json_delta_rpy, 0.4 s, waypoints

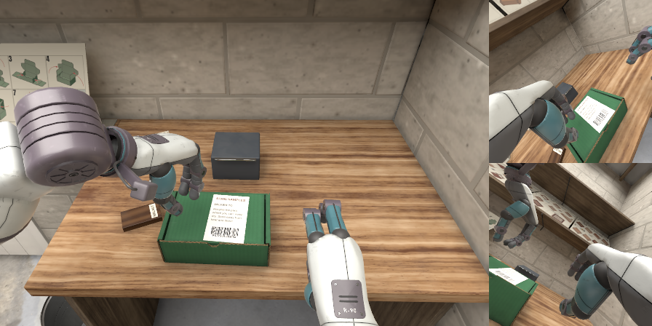R 552 -194 959, 80 18 -57, 55 13 82, 56, tips 21 20 153, 30 96 154, 6 97 154. L 579 40 971, 9 -2 -100, -97 24 -9, 20, tips 21 -38 153, 30 -78 154, 6 -78 154. Base. Camera 236 -166 1379, 73 20 -65, 25 -97 -1

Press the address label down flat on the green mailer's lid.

{"right": {"position": {"x": -0.2, "y": 0.4, "z": 0.3}, "rotation": {"roll": 0.3, "pitch": -0.1, "yaw": -0.4}, "thumb": {"thumb_x": 0.2, "thumb_y": -0.3, "thumb_z": 0.0}, "index": {"index_x": 0.0, "index_y": 0.1, "index_z": 0.0}, "middle": {"middle_x": 0.0, "middle_y": 0.1, "middle_z": -0.1}}, "left": {"position": {"x": 0.7, "y": 33.3, "z": 11.7}, "rotation": {"roll": 0.7, "pitch": 2.2, "yaw": 1.1}, "grip": 0.24, "thumb": {"thumb_x": -0.1, "thumb_y": 5.6, "thumb_z": 0.0}, "index": {"index_x": 0.0, "index_y": -5.6, "index_z": 0.0}, "middle": {"middle_x": 0.0, "middle_y": -5.6, "middle_z": 0.0}}, "base": {"forward": -0.2, "left": -0.2, "turn_left": 0.0}}
